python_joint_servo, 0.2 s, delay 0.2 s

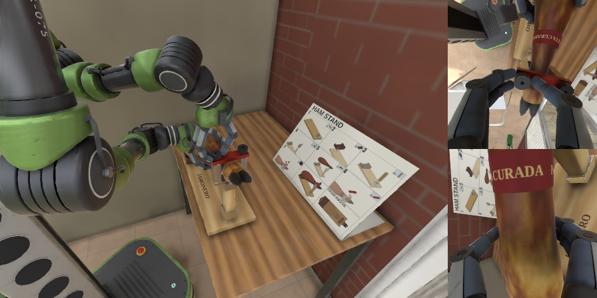R joints -43 -21 90 -96 -71 -86, 407 -204 192, 57 -52 -64, -70 9 -70, 78, tips 0 -43 145, 12 50 147, -12 55 146. L joints -72 22 83 -29 -79 -132, 301 -298 306, -2 1 -100, 92 -38 -2, 25, tips 0 23 145, 12 -18 146, -12 -20 147. Torso joints 825. Base. Camera -18 -585 646, 62 50 -61, 63 -78 0
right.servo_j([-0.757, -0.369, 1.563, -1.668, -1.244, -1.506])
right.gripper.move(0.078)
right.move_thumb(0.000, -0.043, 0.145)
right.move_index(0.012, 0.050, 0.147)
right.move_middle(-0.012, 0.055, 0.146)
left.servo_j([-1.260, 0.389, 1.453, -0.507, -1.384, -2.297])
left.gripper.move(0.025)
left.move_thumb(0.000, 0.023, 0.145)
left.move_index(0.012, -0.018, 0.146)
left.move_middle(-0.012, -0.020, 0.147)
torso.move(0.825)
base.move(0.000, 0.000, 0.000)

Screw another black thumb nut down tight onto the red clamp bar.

right.servo_j([-0.763, -0.376, 1.587, -1.650, -1.247, -1.528])
right.gripper.move(0.064)
right.move_thumb(0.000, -0.014, 0.139)
right.move_index(0.012, 0.019, 0.143)
right.move_middle(-0.012, 0.021, 0.143)
left.servo_j([-1.288, 0.589, 1.129, -0.692, -1.911, -1.391])
left.gripper.move(0.021)
left.move_thumb(0.000, 0.021, 0.146)
left.move_index(0.012, -0.017, 0.147)
left.move_middle(-0.012, -0.017, 0.147)
